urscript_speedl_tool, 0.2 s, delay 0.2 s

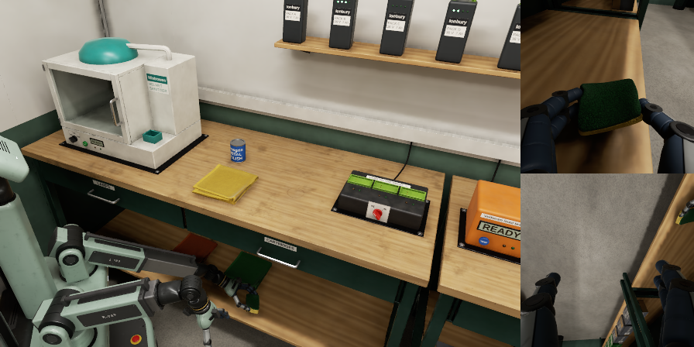R -140 1171 813, 28 96 1, 22 -8 97, 126, tips 0 -75 146, 12 74 147, -12 74 147. L -39 1548 1261, 81 54 -25, -29 0 -96, 75, tips 0 50 145, 12 -42 147, -12 -42 147. Camera 1821, 0 54 84, 100 0 0

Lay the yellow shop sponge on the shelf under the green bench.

speedl(in_tool([0.000, 0.000, 0.000, 0.00, 0.00, 0.00]), a=5) # right
rq_move(0) # right
set_thumb([0.000, 0.000, 0.000]) # right
set_index([0.000, 0.000, 0.000]) # right
set_middle([0.000, 0.000, 0.000]) # right
speedl(in_tool([-0.040, 0.000, 0.033, 0.00, 0.00, 0.00]), a=5) # left
rq_move(134) # left
set_thumb([0.000, 0.000, 0.000]) # left
set_index([0.000, 0.000, 0.000]) # left
set_middle([0.000, -0.005, 0.001]) # left
